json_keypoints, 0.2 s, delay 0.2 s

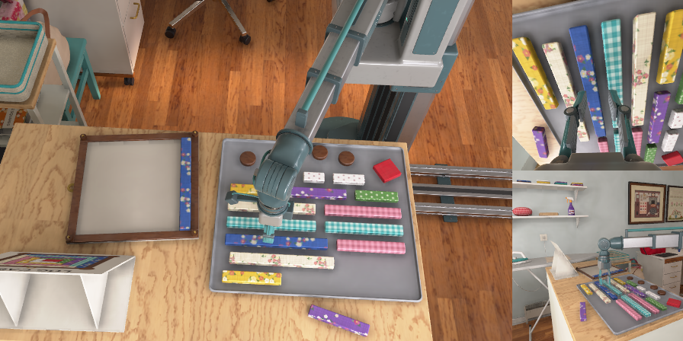R 327 677 54, 0 0 -100, -12 -99 0, 37. Camera 373 1256 1220, -1 -54 -84, -100 -3 3
{"arm": {"points": [326.8, 677.5, 173.9, 330.7, 705.4, 53.9, 323.7, 649.2, 54.0]}}

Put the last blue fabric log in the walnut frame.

{"arm": {"points": [307.9, 689.6, 172.6, 308.4, 717.9, 52.6, 307.9, 661.2, 52.7]}}
